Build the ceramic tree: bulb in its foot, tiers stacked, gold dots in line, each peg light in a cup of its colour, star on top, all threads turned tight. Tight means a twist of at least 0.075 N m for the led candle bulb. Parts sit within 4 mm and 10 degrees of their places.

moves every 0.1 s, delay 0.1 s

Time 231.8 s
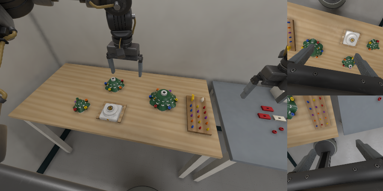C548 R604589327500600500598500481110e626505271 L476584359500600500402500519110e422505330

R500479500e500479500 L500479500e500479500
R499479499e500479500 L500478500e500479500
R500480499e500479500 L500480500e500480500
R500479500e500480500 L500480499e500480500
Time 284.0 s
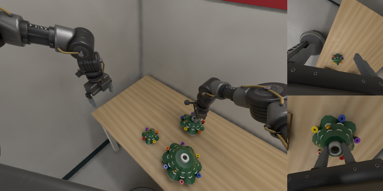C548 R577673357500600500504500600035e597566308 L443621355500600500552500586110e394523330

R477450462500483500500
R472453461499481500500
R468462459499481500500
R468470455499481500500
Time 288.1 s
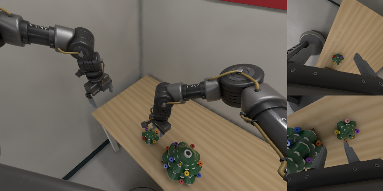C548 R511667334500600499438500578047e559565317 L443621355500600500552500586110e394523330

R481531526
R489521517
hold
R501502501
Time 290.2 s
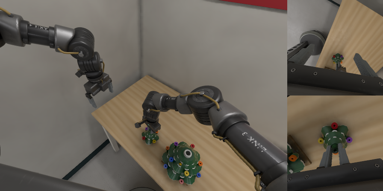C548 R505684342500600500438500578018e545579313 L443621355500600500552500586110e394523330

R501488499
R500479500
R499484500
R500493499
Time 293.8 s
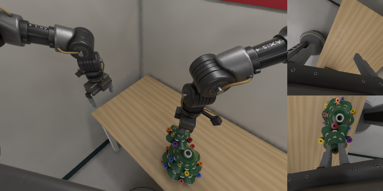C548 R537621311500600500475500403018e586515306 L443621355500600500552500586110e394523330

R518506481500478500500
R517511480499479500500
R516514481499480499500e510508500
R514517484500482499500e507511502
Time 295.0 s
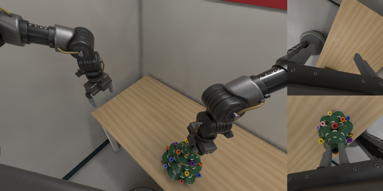C548 R547638300500600500521500402018e593529309 L443621355500600500552500586110e394523330

R500507500e503512502
R500504500
hold
hold
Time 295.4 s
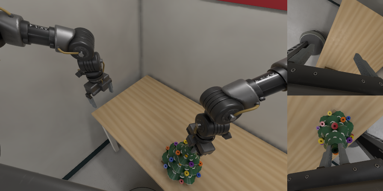C548 R547640300501600500521500402018e594533309 L443621356500600500552500586110e394523331

hold
R500503500500500500523
hold
hold
hold
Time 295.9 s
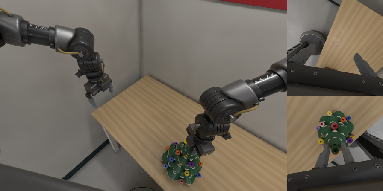C548 R547641300501600500521500402041e594533309 L443621355500600500552500586110e394523330

hold
hold
R500492499
R500478500
R504472499500499500497
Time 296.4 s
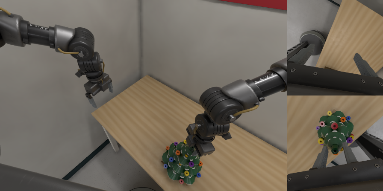C548 R547638300500600500521500402041e594529308 L443621355500600500552500586110e394523330

R511478497500498500500
R522485495500495500500
R535488493500493500486
R540492491499492500500e541492473
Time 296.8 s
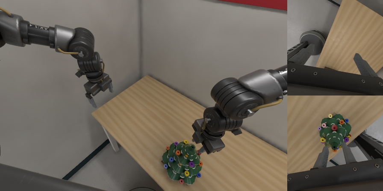C548 R554629298500600501527500404031e606523301 L443621355500600500552500586110e395523330

R535496492499494500500
R522498494500497500500
R508499498
hold
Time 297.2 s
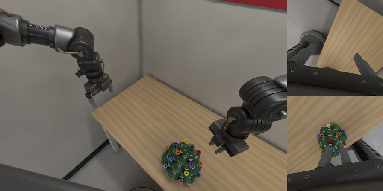C548 R566627296500600500534500406024e615522294 L442621355500600500552500586110e393523331

R499500501
hold
B496500500
B483500500
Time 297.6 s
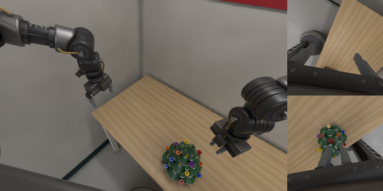C548 R567627295500600500533500406024e616522293 L443621355500600500552500586110e394523329

B468500500
B460500499
B462500499
B471500500
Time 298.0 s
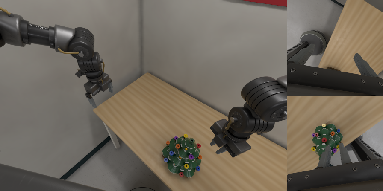C548 R566628295500600500533500406024e615522290 L443621355500600500552500586110e394523327

hold
hold
hold
hold
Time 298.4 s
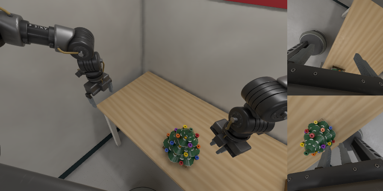C548 R566627296500600501533500406024e615522294 L443621356500600500552500586110e394523331

hold
hold
hold
hold
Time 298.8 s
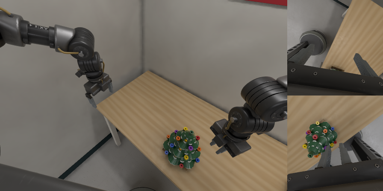C547 R567627296500600500533500406024e616522294 L443620356500600500552500586110e394523331

hold
hold
R502502500
R512508492500501500500e518517492
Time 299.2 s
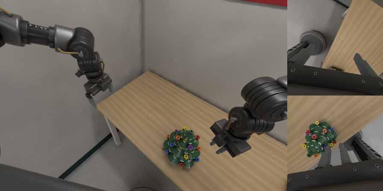C548 R566628295500600500533500406024e616522292 L443621355500600500552500586110e394523329

R525516487500503499500e529529485
R539525484501506498500e539539475
R548531481501510496500e540540469
R551533477501513495500e537535464
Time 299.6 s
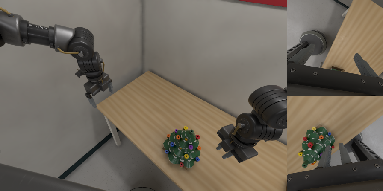C547 R579636291502600500527500404024e631537284 L443621356500600500552500586110e394523331

R549531473501514495500e535535457
R547528468501515494500e533532452
R547526466501515494500
R547527467501516494500
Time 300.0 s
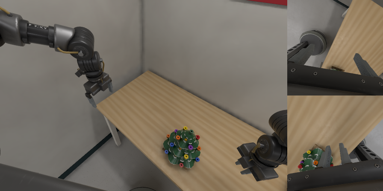C548 R600649278510599500506500400024e645550263 L443621355500600500552500586110e394523330

R548529468500516494500e519523446
R549529469499516493500e517525444
R549528469499517493500e511520448
R548528468499517494500e506513454
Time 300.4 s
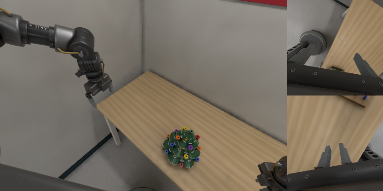C548 R621662264519598496481499402024e652560239 L443621355500600500552500586110e394523330

R547528468499516494500e504507463
R547529469498515494500
R547530470498515495500
R547530472498514496500
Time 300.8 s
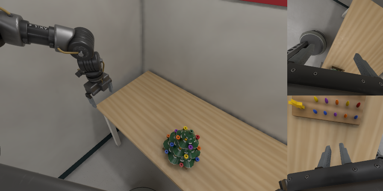C548 R642674251525596488458499409024e654563228 L443620356500600500552500586110e394523331

R545529472498512496500
R536524478499509497500
R525518484499506498500
R512509492500503499500
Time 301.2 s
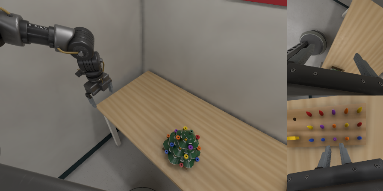C548 R659686240527594481444500417024e653566226 L443620355500600500552500586110e394523330

R504502498500501499500
R500499500
hold
hold
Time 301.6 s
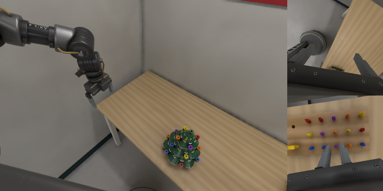C548 R662687239528594480442500418024e653566226 L443621355500600500552500586110e394523330

hold
R499513500
R498525500
R498523501
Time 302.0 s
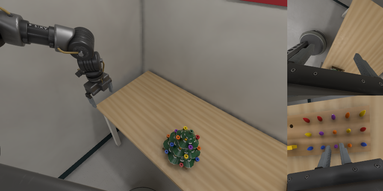C548 R661693239528594480442500418024e652570230 L443620355500600500552500586110e394523330

R499513500501500500485
R500505500
hold
hold
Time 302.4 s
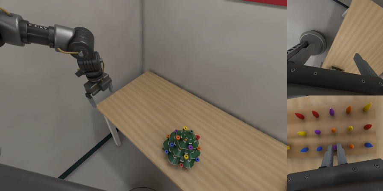C548 R661696239528594481442501418011e652572231 L443620355500600500552500586110e394523330

R500498500
R500489500500500500497
R498478502500499500500
R487475514500493500500
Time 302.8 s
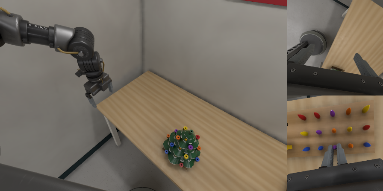C548 R661691239528594481443501418011e652569228 L443621355500600500552500586110e394523330

R475477527500486500500
R467478538499480500500
R462479544499477500500
R461482544500476500500
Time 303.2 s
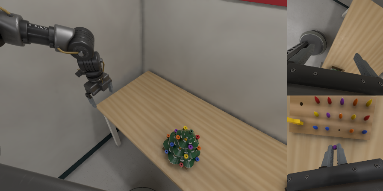C548 R648682254532594489467500406011e652567233 L443620355500600500552500586110e394523330

R461484542500475500500
R461485539500474500500
R461486536500474500500
R461486533500475500500
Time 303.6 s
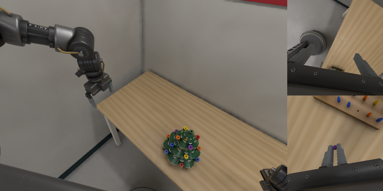C548 R631675271534594502504500400011e649569247 L443620355500600500552500586110e394523330

R459486531500475500500
R459487528500475500500
R458486527500475500500
R457485524500475500500
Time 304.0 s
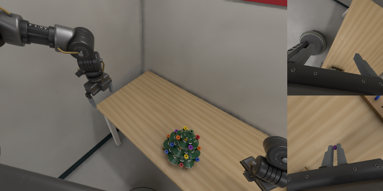C548 R613669283531594514541501409011e643570263 L443621355500600500552500586110e394523330

R456484522500475500500e473492548
R454483521500475500500e468486553
R454482520500475500500e462481553
R452481518499475500500e458481550
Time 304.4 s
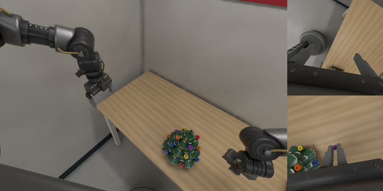C548 R593662293523594525572501431011e630566285 L443621355500600500552500586110e394523330

R452480517499476500500e453477547
R450479516500475500500e451476543
R448477515500475500500e449473539
R446475515500476500500e446469533
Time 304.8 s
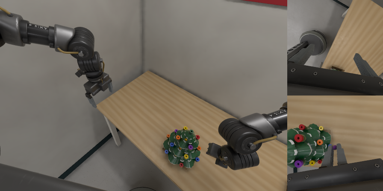C548 R572652300513594531593500462011e609555304 L443621355500600500552500586110e394523330

R445475515500477500500e450472526
R454480513500482500500e462479517
R467486509500487500500
R483492505
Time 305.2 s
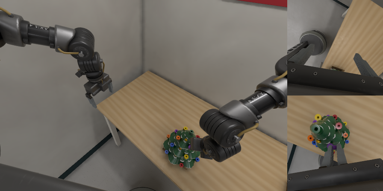C548 R553644305504594534599499489011e592546312 L443621355500600500552500586110e395523330

R495497502500498501500
hold
hold
R501506499
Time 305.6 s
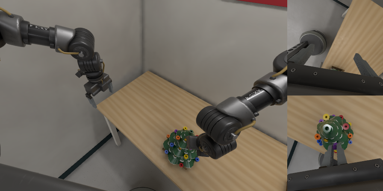C548 R551643306503594534600500491011e591545312 L443621355500600500552500586110e394523330

R500511498
R500512498
R501510499
R501511499
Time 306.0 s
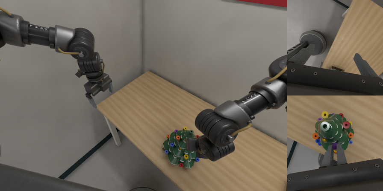C548 R551648305503594534600500491011e592551312 L443621355500600500552500586110e394523330

R501511500
R500507500
hold
hold
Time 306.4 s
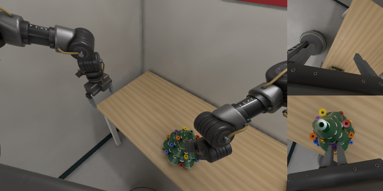C548 R551651305503594534600500491011e593554312 L443621355500600500552500586110e394523330

hold
R500500500500500500511
hold
hold
hold
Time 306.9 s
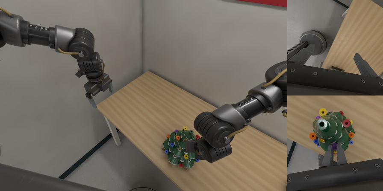C548 R551651305503594534600500491022e593554312 L443621355500600500552500586110e394523330

hold
hold
R500495495
R499486488e480482508
R505479490500503500500e482470506
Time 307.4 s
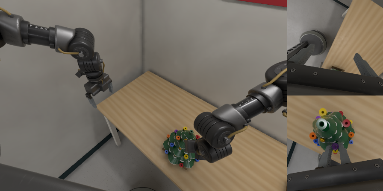C548 R551650304503594534600500491022e589551313 L443621355500600500552500586110e394523330

R517476503500509499500
R533477513500516500500
R550479515500521500500
R562486509500525500500
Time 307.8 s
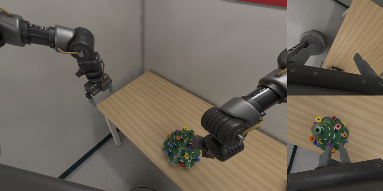C548 R562639306509594533597500474022e602537307 L443621355501600500552500586110e395523330

R566495497500528500500e557489464
R563504485500529500500e549498465
R557510478500529500500e541506467
R552515473500529499500e534511471
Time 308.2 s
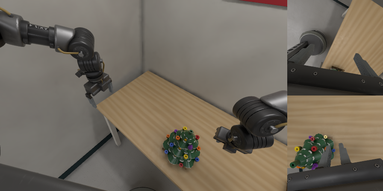C548 R588638303521594527578501437022e622536292 L443621355500600500552500586110e394523330

R549518469500529499500e531514471
R545520467500529500500e531521468
R543521465500529500500e532526463
R541521463500529500500
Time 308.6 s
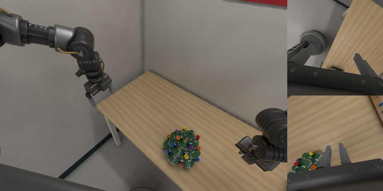C548 R609646290530594515544500410022e637544276 L443621355500600500552500586110e394523330

R538522462500529500500e528522457
R535523462500529500503e526524452
R535523461500529500500e522524447
R535524460500529500500e518521446
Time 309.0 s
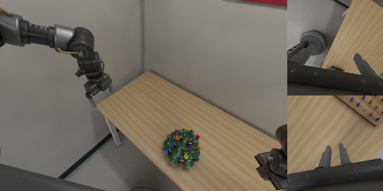C548 R625656274534594501501500400025e648554256 L443620355500600500552500586110e394523330

R534525459500529500500e514519446
R534526457500529499500e509518449
R533527455500530499500e506516451
R533527454500529500500
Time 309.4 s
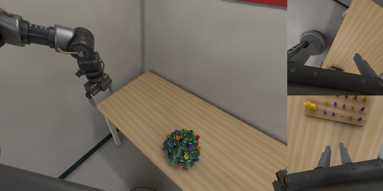C548 R640668256531594486458500409025e653562234 L443621355500600500552500586110e394523330

R533527453500528500500
R532528454501527500500
R531528455501525500500
R527525460500521500500
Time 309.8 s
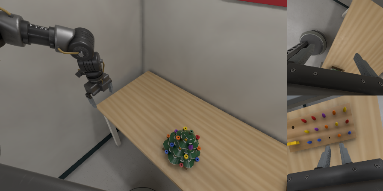C548 R655680235523594474424500434025e654563222 L443621355500600500552500586110e394523330

R520520469500516500500
R513513481500510500500
R505506492
hold
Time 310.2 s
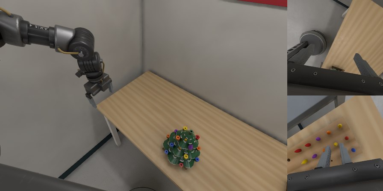C548 R662688224517594470413500451025e653565221 L443621355500600500552500586110e394523330

hold
hold
hold
R500513500
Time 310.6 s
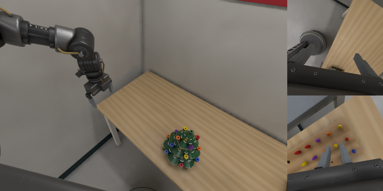C548 R662688224517594470413500451025e653565221 L443621355500600500552500586110e394523330

R500524501501500500500
R500522501
R500512501500499500484
R499505500
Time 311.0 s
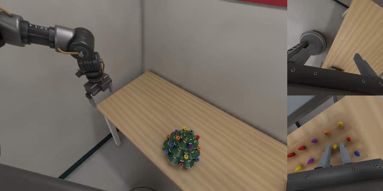C548 R662696224517594470413500451025e652571226 L443621355500600500552500586110e394523330

R499501499500500500500
hold
R500498500
R500488500
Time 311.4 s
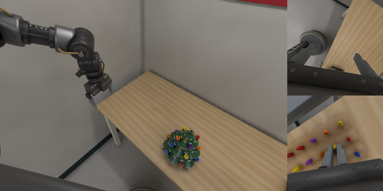C548 R662696224517594470413500451011e652571226 L443621355500600500552500586110e394523330

R500477502500499500497
R498473512500494500500
R496472524500488500500
R492473539500481500500
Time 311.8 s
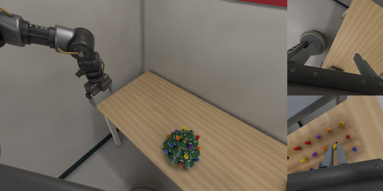C548 R662686229519594472418500443011e653565221 L443621356500600500552500586110e394523331

R487474550500476500500
R480477554500473500500
R474481552499472500500
R468485548499471500500
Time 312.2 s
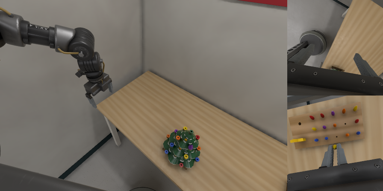C548 R653676250528594482445500417011e653563228 L443621355500600500552500586110e394523330

R463488542500472500500
R459491534500472500500
R456493531500472500500
R455495527500472500500e491507539
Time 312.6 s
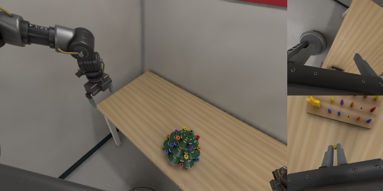C548 R636671266533594495484500401011e651567241 L443621355500600500552500586110e394523330

R453495524500472500500
R452495521500472500500
R452496518500472500500
R451497517500472500500e473508554
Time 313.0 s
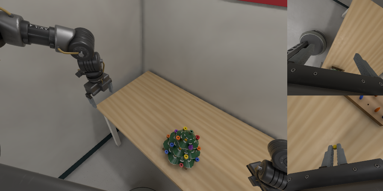C548 R616669276533594509527500404011e645571259 L443621355500600500552500586110e394523330

R449496517500472500500e464503564
R449494517500472500500e455499567
R447494516500472500500e444496569
R446493516500473500500e433493567
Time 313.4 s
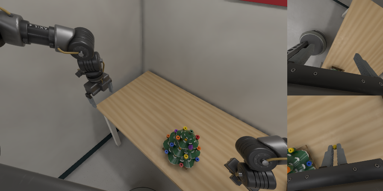C548 R594667283526594522564501423011e625571288 L443621355500600500552500586110e394523330

R444492517499472500500e425488560
R443491517499472500500e425487548
R442490518500472500500e431488536
R442489519500474500500e438483528
